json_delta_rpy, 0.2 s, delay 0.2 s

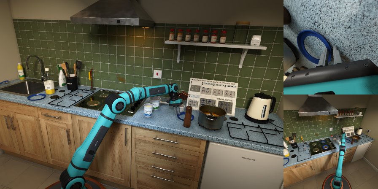R 910 -348 18, 0 -35 -94, 0 94 -35, 16. Base. Camera -440 -897 720, 77 53 -36, 58 -81 3

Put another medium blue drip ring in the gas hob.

{"arm": {"position": {"x": 0.3, "y": 0.3, "z": 3.7}, "grip": 0.00}}
